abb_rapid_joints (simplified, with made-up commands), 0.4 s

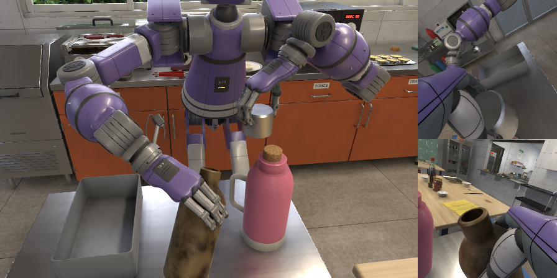R joints 99 49 -76 81 111 -41 -16, 614 -130 207, -4 43 -90, 79 57 24, 90, tips 15 -9 124, 21 96 126, 4 96 126, -12 95 122. L joints 96 35 -47 117 87 -87 -1, 432 25 316, 0 0 -100, -26 97 0, 66, tips 15 -9 124, 21 -90 125, 4 -89 125, -13 -83 121. Torso joints 411. Base. Camera 1068 -177 633, -86 11 -50, 13 99 0
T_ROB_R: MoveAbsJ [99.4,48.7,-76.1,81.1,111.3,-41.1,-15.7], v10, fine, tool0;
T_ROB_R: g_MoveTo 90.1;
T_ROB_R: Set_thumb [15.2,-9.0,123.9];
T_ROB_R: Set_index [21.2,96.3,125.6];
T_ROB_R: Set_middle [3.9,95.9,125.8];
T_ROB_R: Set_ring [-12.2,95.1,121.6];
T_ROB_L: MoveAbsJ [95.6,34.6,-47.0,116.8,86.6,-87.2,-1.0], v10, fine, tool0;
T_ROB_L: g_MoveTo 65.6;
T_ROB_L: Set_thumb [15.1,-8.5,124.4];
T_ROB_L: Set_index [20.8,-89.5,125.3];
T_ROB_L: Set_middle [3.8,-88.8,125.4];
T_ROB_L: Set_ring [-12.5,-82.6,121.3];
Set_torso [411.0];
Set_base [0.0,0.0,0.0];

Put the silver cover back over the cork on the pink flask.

T_ROB_R: MoveAbsJ [101.2,53.4,-76.7,87.4,108.0,-44.2,-27.8], v80, fine, tool0;
T_ROB_R: g_MoveTo 72.3;
T_ROB_R: Set_thumb [14.4,24.4,127.1];
T_ROB_R: Set_index [20.1,78.1,126.5];
T_ROB_R: Set_middle [3.9,77.9,123.8];
T_ROB_R: Set_ring [-12.2,89.1,122.6];
T_ROB_L: MoveAbsJ [100.5,29.9,-47.3,96.4,87.4,-88.7,-15.2], v300, fine, tool0;
T_ROB_L: g_MoveTo 51.1;
T_ROB_L: Set_thumb [17.2,-43.0,117.5];
T_ROB_L: Set_index [19.9,-66.4,123.4];
T_ROB_L: Set_middle [4.5,-76.7,124.1];
T_ROB_L: Set_ring [-12.5,-82.3,121.3];
Set_base [0.0,-0.2,0.0];
